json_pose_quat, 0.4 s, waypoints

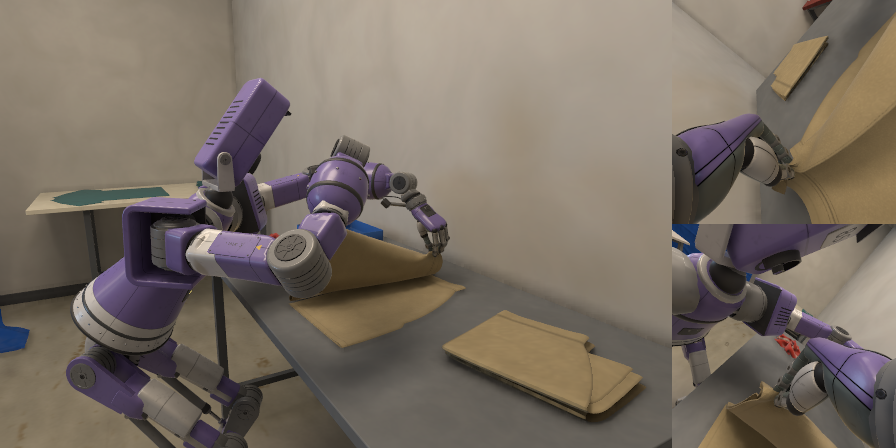R 371 -3 1036, -11 18 -98, -50 84 21, 0, tips 14 36 124, 22 48 125, 3 48 125, -12 47 122. L 695 208 900, 19 14 -97, -59 81 0, 0, tips 16 -40 125, 21 -56 126, 5 -53 125, -13 -47 121. Base. Camera 481 -1080 1273, -6 97 -22, 100 6 -1
{"right": {"position": [0.371, -0.003, 1.036], "rotation": [0.028, 0.263, -0.959, -0.100], "gripper": 0.000, "thumb": [0.014, 0.036, 0.124], "index": [0.022, 0.048, 0.125], "middle": [0.003, 0.048, 0.125], "ring": [-0.012, 0.047, 0.122]}, "left": {"position": [0.695, 0.208, 0.900], "rotation": [0.114, -0.307, 0.944, 0.039], "gripper": 0.000, "thumb": [0.016, -0.040, 0.125], "index": [0.021, -0.056, 0.126], "middle": [0.005, -0.053, 0.125], "ring": [-0.013, -0.047, 0.121]}, "base": [0.000, 0.000, 0.000]}

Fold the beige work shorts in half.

{"right": {"position": [0.371, -0.002, 1.037], "rotation": [0.027, 0.263, -0.959, -0.100], "thumb": [0.021, 0.078, 0.101], "index": [0.017, 0.024, 0.111], "middle": [0.005, 0.036, 0.118]}, "left": {"position": [0.695, 0.209, 0.900], "rotation": [0.114, -0.307, 0.944, 0.038], "thumb": [0.022, -0.082, 0.100], "index": [0.019, -0.030, 0.114], "middle": [0.005, -0.039, 0.118]}, "base": [0.016, -0.025, 0.000]}
